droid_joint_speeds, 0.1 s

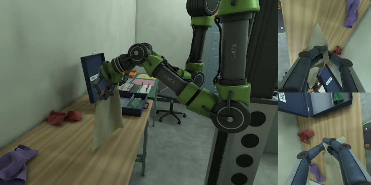R joints -39 -6 125 -52 -76 -149, 476 -99 1114, 37 -32 -87, -91 5 -41, 0, tips 0 -2 145, 12 3 147, -12 4 147. L joints -17 -16 137 -19 -59 -148, 473 130 1114, 41 -15 -90, 90 21 38, 0, tips 0 4 145, 12 -1 145, -12 -5 147. Torso joints 777. Base. Camera 209 767 1356, 16 -94 -31, -98 -18 5

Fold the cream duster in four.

[-0.03, -0.06, 0.06, 0.01, -0.06, 0.01, 1.00, 0.000, 0.000, 0.000, 0.000, 0.000, 0.000, 0.000, 0.000, 0.000, 0.01, -0.05, 0.05, 0.06, -0.03, -0.05, 1.00, 0.000, 0.000, 0.000, 0.000, 0.000, 0.000, 0.000, 0.000, 0.000, 0.000, 0.000, 0.000, 0.00]
